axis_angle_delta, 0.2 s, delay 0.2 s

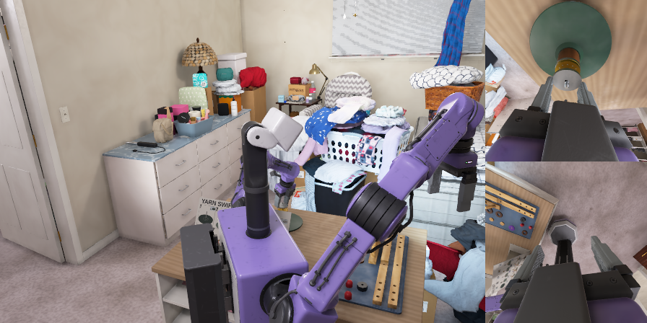R 497 -131 1339, 0 0 -100, 0 -100 0, 94. L 347 789 910, -12 30 -95, -92 -38 0, 49. Base. Camera -139 -860 1770, 17 92 -34, 98 -20 -6

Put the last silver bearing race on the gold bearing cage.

right position: 0.0 -0.1 0.0
left position: 0.0 0.1 -2.0; rotation: -0.92 -0.38 0.00 4.7; gripper: 4.0
base: 0.0 0.0 0.0
